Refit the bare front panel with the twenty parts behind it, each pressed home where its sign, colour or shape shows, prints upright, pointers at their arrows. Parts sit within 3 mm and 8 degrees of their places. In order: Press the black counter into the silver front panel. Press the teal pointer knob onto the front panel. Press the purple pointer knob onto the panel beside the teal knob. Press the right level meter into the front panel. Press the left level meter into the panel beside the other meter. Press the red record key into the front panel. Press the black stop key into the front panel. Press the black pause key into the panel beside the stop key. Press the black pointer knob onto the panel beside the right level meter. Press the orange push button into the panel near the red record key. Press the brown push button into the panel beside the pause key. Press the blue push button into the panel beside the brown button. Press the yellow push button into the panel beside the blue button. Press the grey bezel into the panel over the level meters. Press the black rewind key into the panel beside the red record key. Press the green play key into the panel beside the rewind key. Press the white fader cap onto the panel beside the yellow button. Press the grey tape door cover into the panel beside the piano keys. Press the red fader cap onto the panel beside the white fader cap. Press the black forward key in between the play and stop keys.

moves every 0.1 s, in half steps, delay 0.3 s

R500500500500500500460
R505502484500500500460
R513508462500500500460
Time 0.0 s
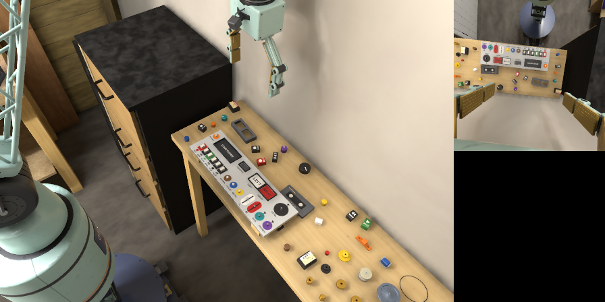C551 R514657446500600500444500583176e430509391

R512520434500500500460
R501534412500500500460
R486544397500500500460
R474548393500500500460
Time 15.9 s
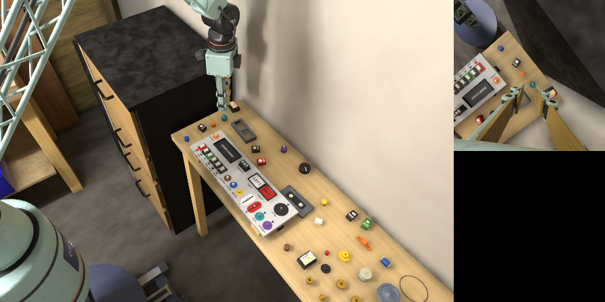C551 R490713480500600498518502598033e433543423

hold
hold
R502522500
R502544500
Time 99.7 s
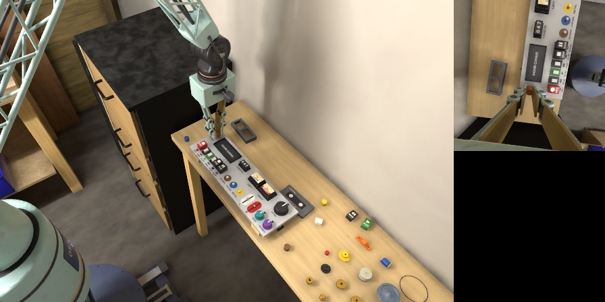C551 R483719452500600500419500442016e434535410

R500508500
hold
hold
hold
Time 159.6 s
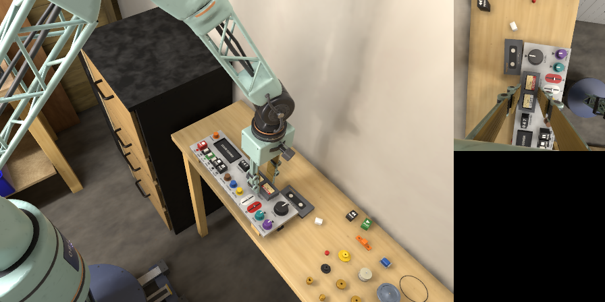C551 R521719397500600500418500442047e458538375

hold
R500496500
R500494500
R500492500
R500492500
hold
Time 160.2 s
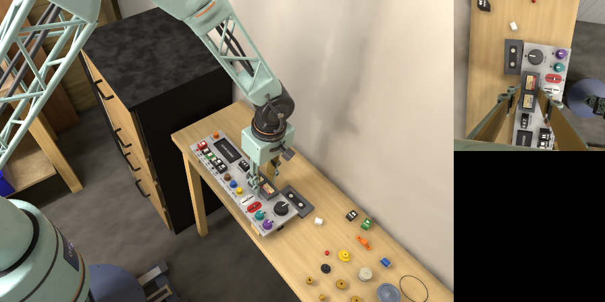C551 R521719397500600500418500442046e457537375

hold
hold
hold
R500500500504500494500
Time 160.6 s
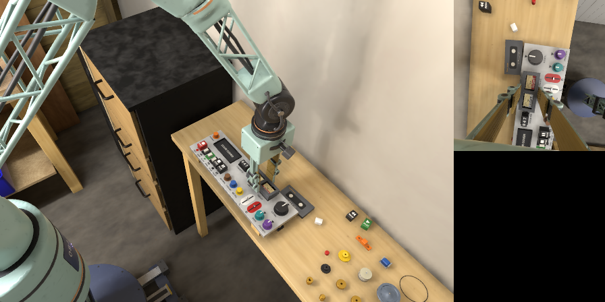C551 R521717397500600500418500442046e457536374

R498500500508498488500
R496500498511498484500
R498500496511500486500
R498500496506500492500
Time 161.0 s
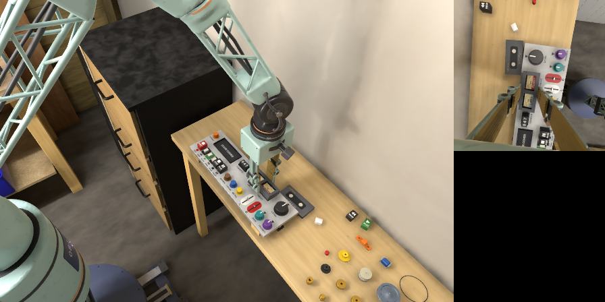C551 R521718397502600502418503442046e456536374

R500500498
R500500500500500500500
R502500500
hold
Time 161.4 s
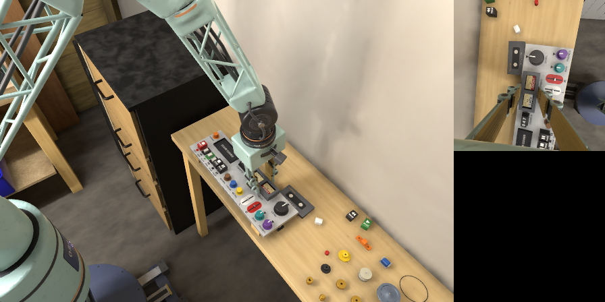C551 R521718396511599508420514442046e454533371

hold
R500502500502502500500
R500504500
R500506500
R500508500
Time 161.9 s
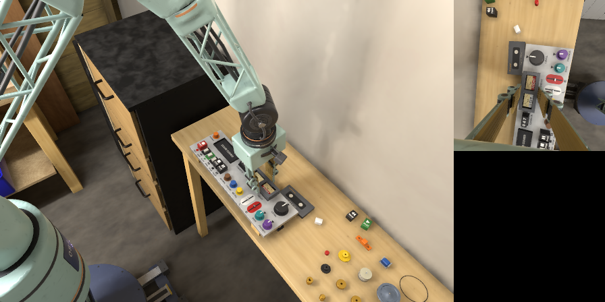C551 R521718396511599508420513442046e454533371

R500508500
R500508500
hold
hold
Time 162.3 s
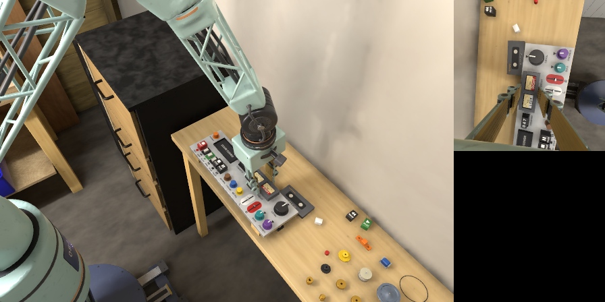C551 R521719396511599509419514443046e454534371

hold
hold
R500500500500500500510
hold
hold
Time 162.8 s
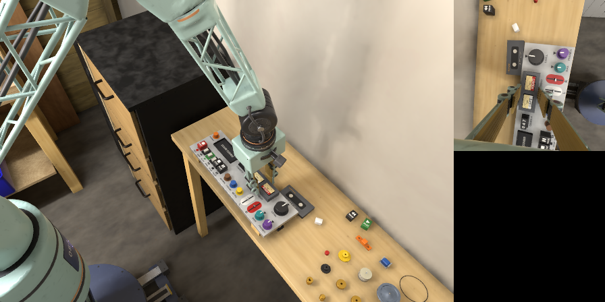C551 R521720396511599509419514443046e455534371

hold
R500500502498500502500
R502498504494500508500
R502500504489500514500
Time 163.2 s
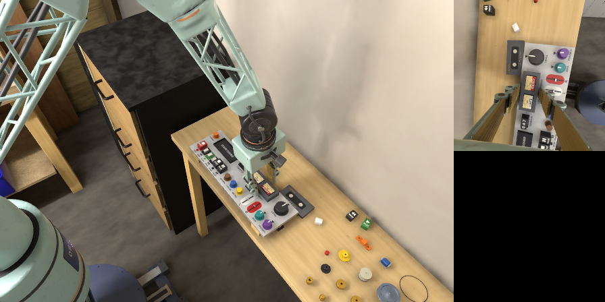C551 R521720396511599509419514443057e455534371

R502504500487500516500
R502504500490500512500
hold
hold
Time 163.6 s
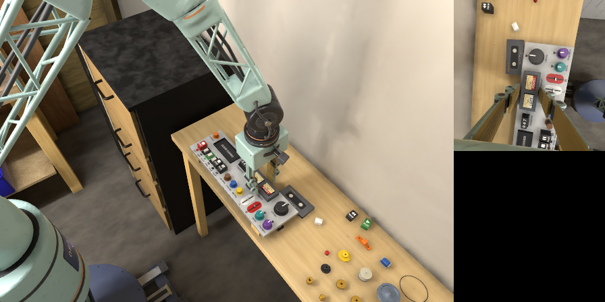C551 R521720397506600505419507442057e456536373

hold
R500500500500500500480
hold
hold
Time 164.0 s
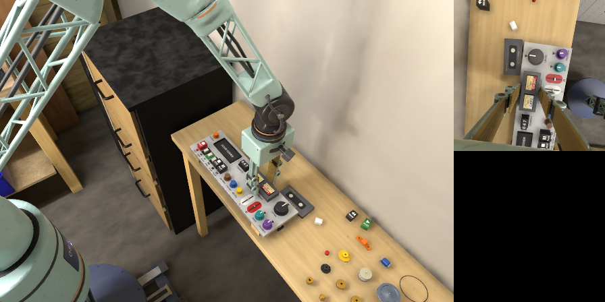C551 R521720397500600500418500442057e458538375

hold
hold
hold
hold
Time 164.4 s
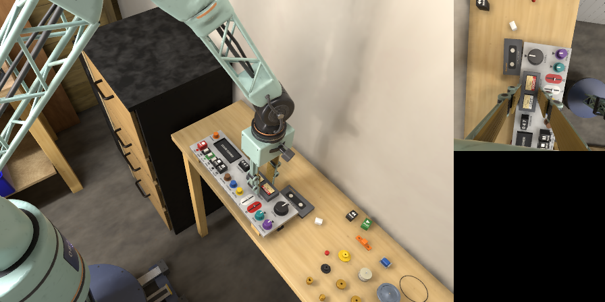C551 R521720397500600500418500442046e458538375

hold
R500504500
R500508500
R500512500
R500516500
R500520500
R500524500
R500528500
R500532500
hold
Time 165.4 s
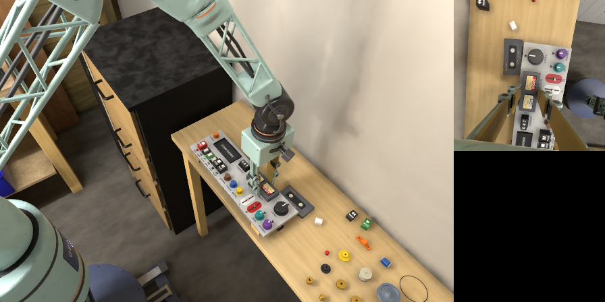C551 R521720397500600500418500442045e458538375

hold
R500518502
R500506502500500500510
R500502500500500500509
R500502500
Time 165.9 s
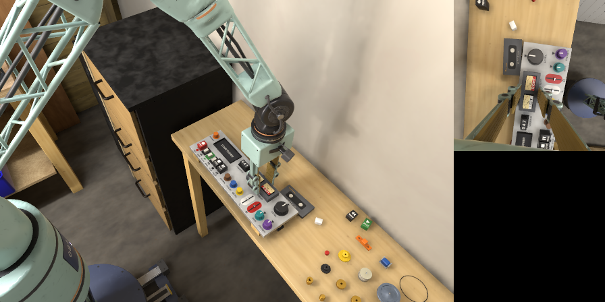C551 R521720397500600500418500442045e459539375

hold
R500494500
R500474500
R504454498500504500500
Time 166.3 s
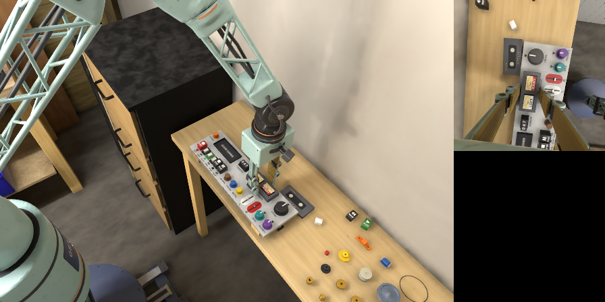C551 R521721397500600500418500442054e459539375

R528446491502526498500
R559454480504552498478
R587468471504566498500
R603482464504568498500
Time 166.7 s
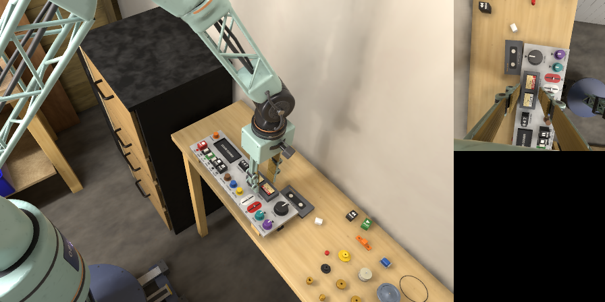C551 R522716397500600500418500443054e456536374

R611492462504564496500
R614496460506562496500
R613500462506562494500
R616504460506564494500
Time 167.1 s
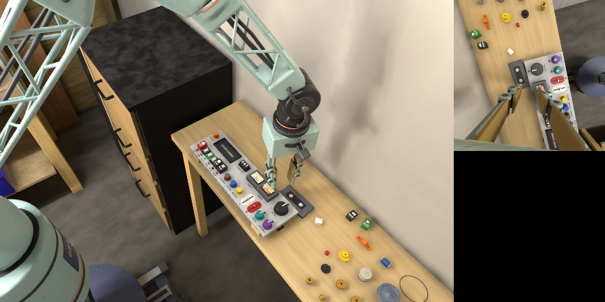C551 R538708392502600502401502483039e459537368

R614508460506564494500
R611514462506564496500
R601518466506560494500
R587520471506554494500
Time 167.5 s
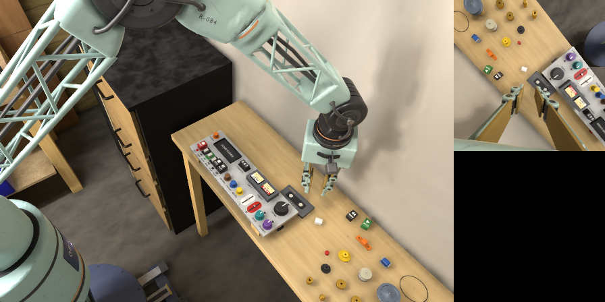C551 R562707383504600505404503529032e470547362

R565522478504546494500
R545524486504538494500
R520520495502524494500
R508510496502512496500
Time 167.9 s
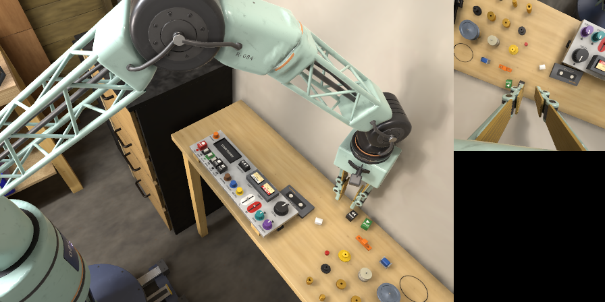C551 R583710376506600507426500567032e481559356

R502504500500504496500
hold
R498500500
R500502500500500500500
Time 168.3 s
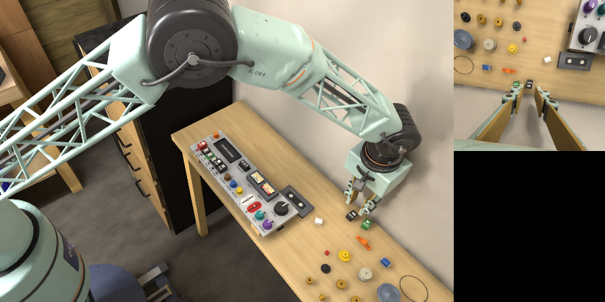C551 R589714374509599508441499581032e484564355

R500502500
R500504500
R500520500
R500542500
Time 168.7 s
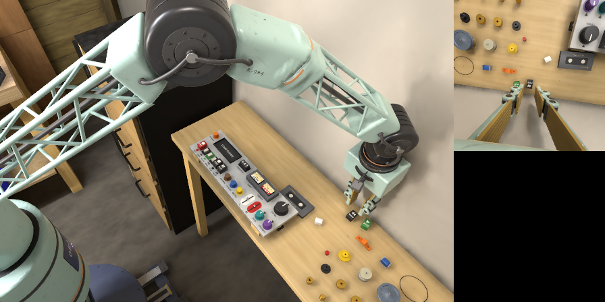C551 R589714374510599507441500581032e484563355

R500554500
R498552500
R500540500
R500532500
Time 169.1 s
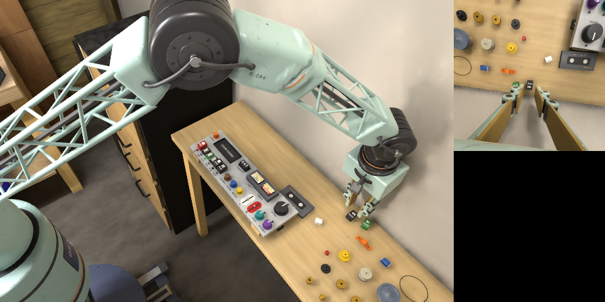C551 R589718374510599507441500581032e485566355

R500522500
R500514500
hold
hold
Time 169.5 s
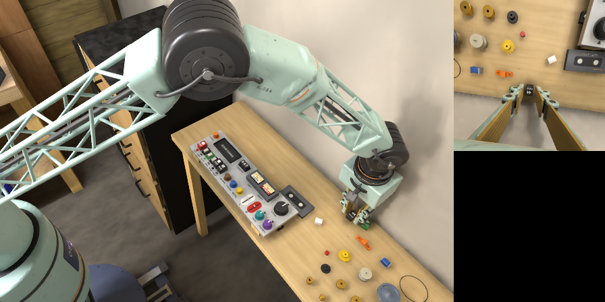C551 R589728374510599507441500581032e489571356

hold
R500500500500502500479
hold
R500500500500500500500
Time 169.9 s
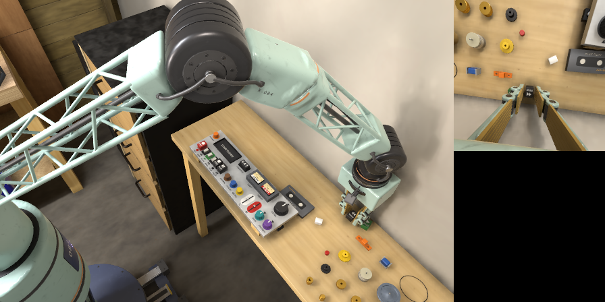C551 R589730374510599507441500581032e489572356

hold
hold
hold
hold
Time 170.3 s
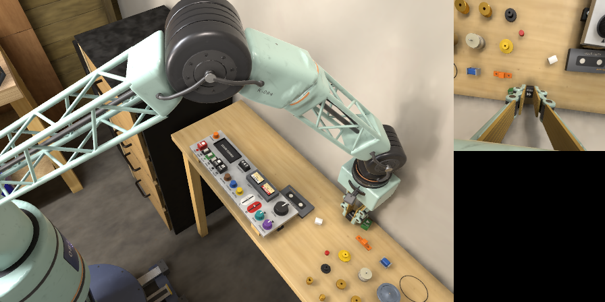C551 R589730374510599507442500581020e489572356

hold
R500474500
R494454500
R464458501
R438490502
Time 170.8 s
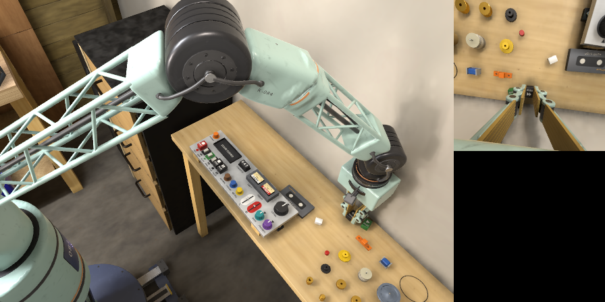C551 R589729374510599507442500581020e489572356

R444518502
R470532501500502502500
R492536502
R498524502
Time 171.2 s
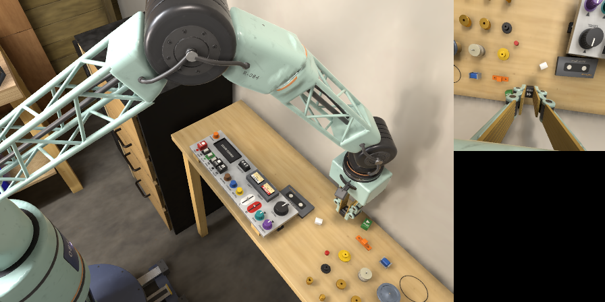C551 R580723374511599507442501581020e484563356

R500510500
R500506500
R500504500
hold
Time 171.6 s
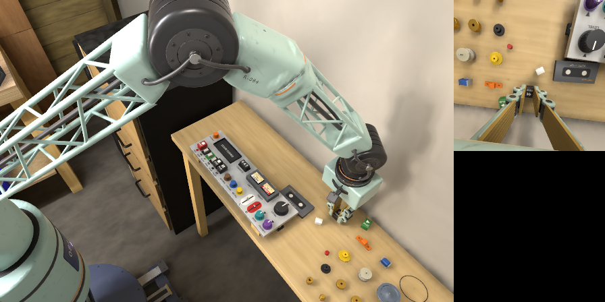C551 R578729374510599507442500582020e484564356

hold
R500502500500500500512
hold
hold
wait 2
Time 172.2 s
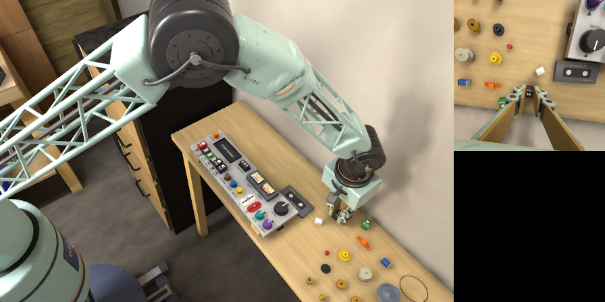C551 R578730374510599507442500582020e485565356

hold
R500486500
R500462500
R500446500500514502500
R502444500502538506500
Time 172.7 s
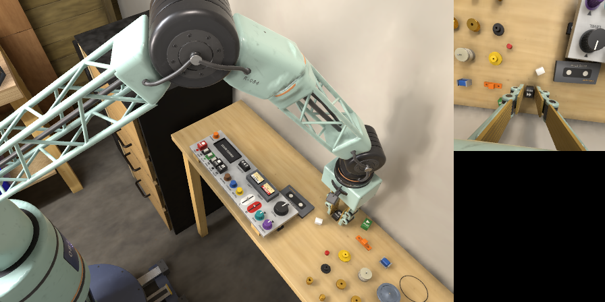C551 R578730374510599507442500582032e485565356

R502458500502560508509
R502472498502572510500
R502482500502576510500
R504488500502576508500
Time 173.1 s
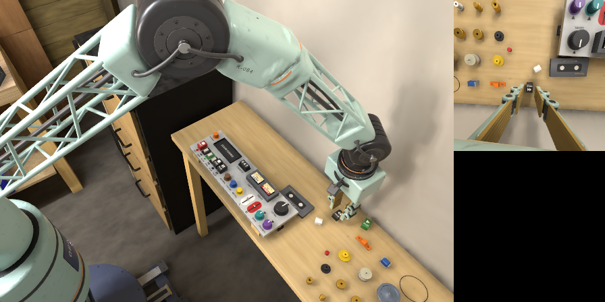C551 R578720374510599507453499588032e481560356

R502492500502576508500
R502494498500576508500
R502496498500576508500
R500498500500570506500
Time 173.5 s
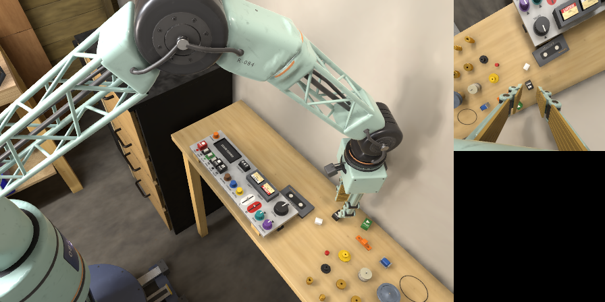C551 R579716374506600504506496600041e481559357

R502500500498564504500
R502500500498554504500
R500500500498540504500
R500500498500524502500
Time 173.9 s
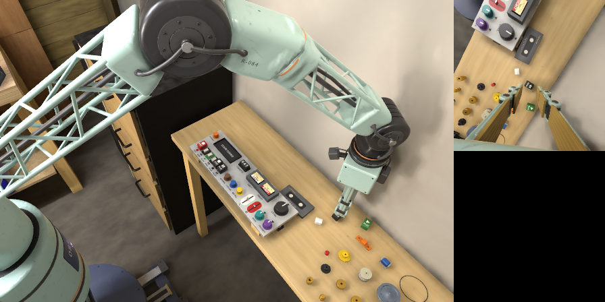C551 R579714374502600502558497582041e482561358

R500500500500512500500
hold
hold
R500500500500500500500
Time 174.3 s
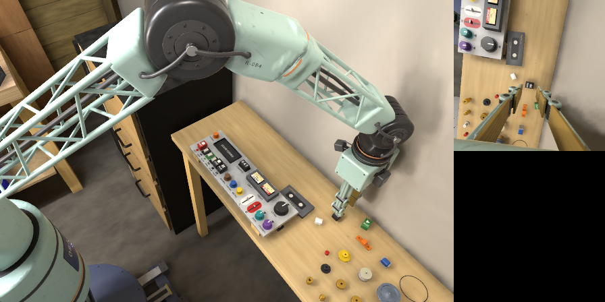C551 R579715374500600500580500560041e483563359

hold
R500502500
R500520500
R502540500500502500500
R502554500
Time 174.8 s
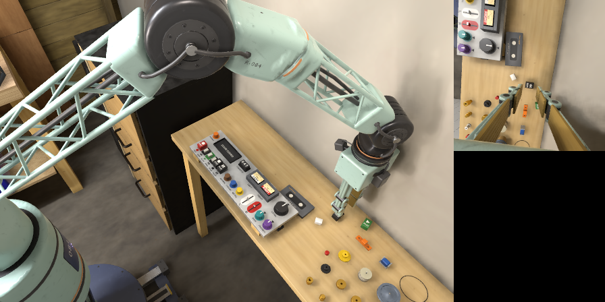C551 R579714374500600500582500558041e483563359

R500552500
R500542500
R500532500
R500522500
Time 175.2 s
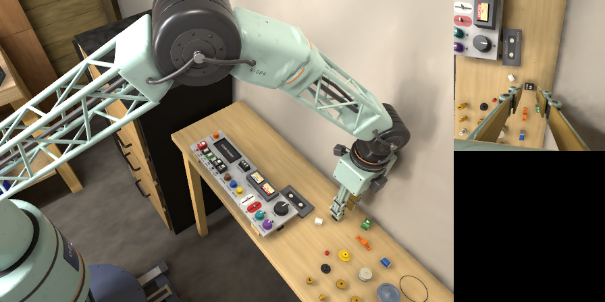C551 R579722374500600500582500557041e486567359

R500514500
R500506500
hold
hold
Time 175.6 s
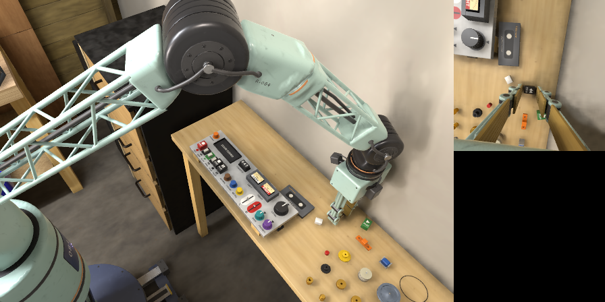C551 R579729374500600500582500557041e488571359

R500500500500500500479
hold
hold
hold
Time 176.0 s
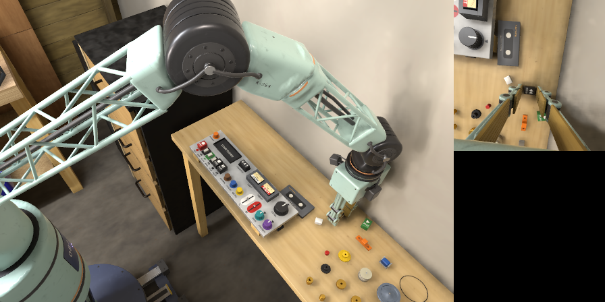C551 R579730374500600500582500557041e488571359

hold
hold
hold
hold
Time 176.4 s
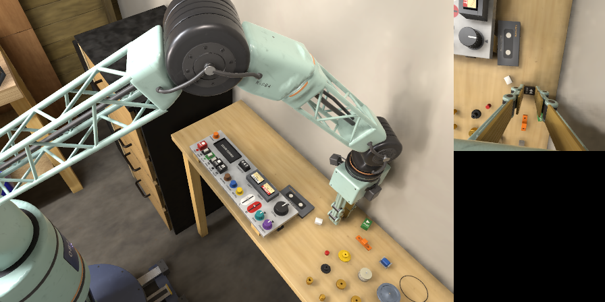C551 R579730374500600500582500557029e488571359

R500472500
R496446502
R469430517
R439440536
R410450551
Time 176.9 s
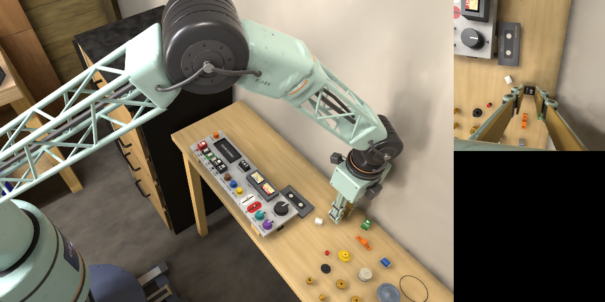C551 R579726374500600500582499557029e488570359

R398460558
R392476562
R390482564
R388486564
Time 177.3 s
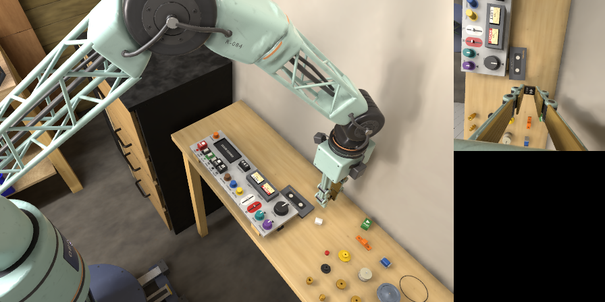C551 R565714382502600500582498557029e477555363

R390488562
R390492564
R390494564
R388496564
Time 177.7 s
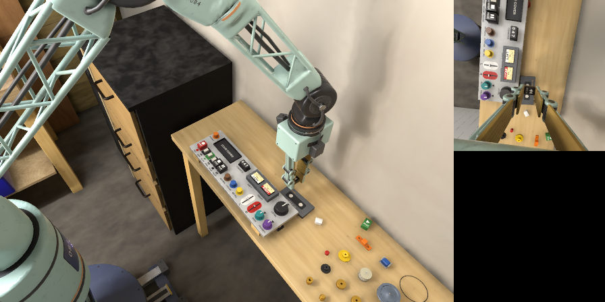C551 R542710395503600500582498557029e463542371

R388498564
R390502564
R390504564
R388506564
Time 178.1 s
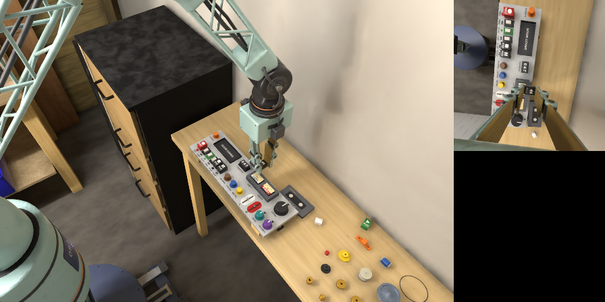C551 R518709409502600500582498557029e451533379

R390508564502498504500
R400510556
R414514549
R433516540
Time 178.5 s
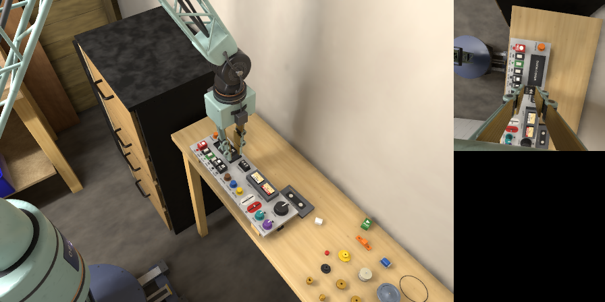C551 R495710422502600499582498557029e439527388

R451518530
R473516517
R490510508
R498506502
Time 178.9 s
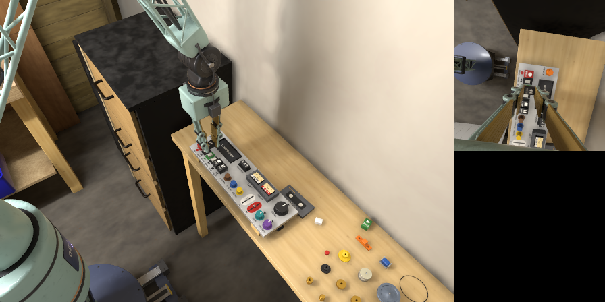C551 R478712432502600500582499558029e430525396

hold
hold
hold
R498508500498500500500
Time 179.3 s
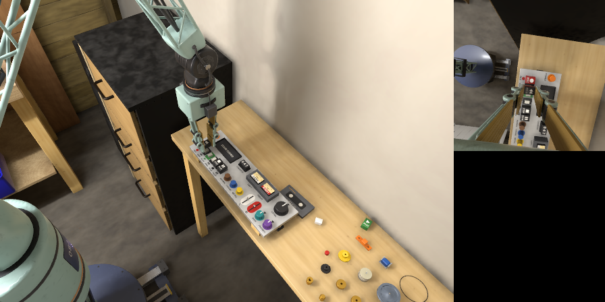C551 R476714433500600500582499558029e430526399

R498516500
R500520500
R500516498
R500512500
R500510500
